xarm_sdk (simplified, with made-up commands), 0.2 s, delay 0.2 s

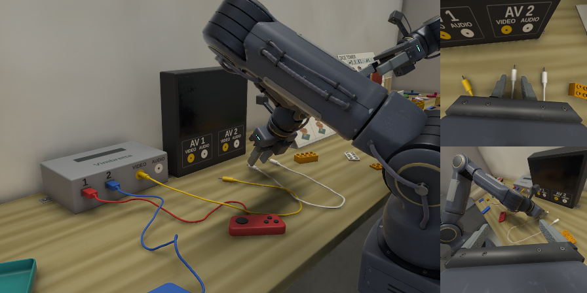R 343 -100 270, 29 86 -42, 85 -44 -30, 110. L 542 54 36, 59 -5 -81, -9 -100 0, 31. Camera -126 736 365, 74 -61 -29, -63 -77 1
right.set_servo_cartesian([342.6, -99.8, 270.0, -144.7, -58.8, 31.4])
right.set_gripper_position(850)
left.set_servo_cartesian([541.7, 53.7, 35.9, -180.0, -36.3, -4.9])
left.set_gripper_position(243)

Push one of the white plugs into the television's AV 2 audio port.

right.set_servo_cartesian([342.6, -99.8, 270.0, -144.8, -58.8, 31.5])
left.set_servo_cartesian([555.0, 53.2, 16.3, -180.0, -36.1, -5.0])
